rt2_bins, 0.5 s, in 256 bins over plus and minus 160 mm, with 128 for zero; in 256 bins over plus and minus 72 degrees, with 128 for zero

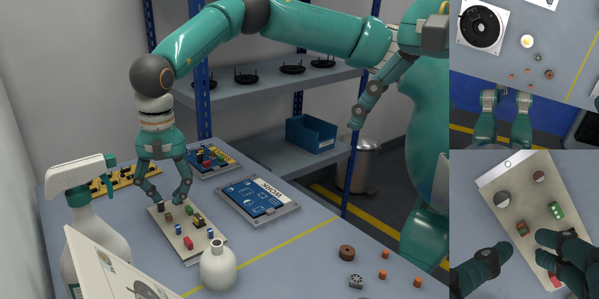R 522 -469 75, 0 -1 -100, -74 68 -1, 19, tips 0 -19 145, 12 18 147, -12 18 147. L 431 -84 281, 0 0 -100, 0 -100 0, 126, tips 0 75 145, 12 -74 147, -12 -74 147. Camera 828 -15 435, -65 -62 -44, -68 73 -3

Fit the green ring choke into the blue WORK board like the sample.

0 129 128 120 128 128 129 215 128 128 128 128 128 128 128 128 128 128 128 128 128 128 128 0 128 128 128 128 128 128 128 128 128
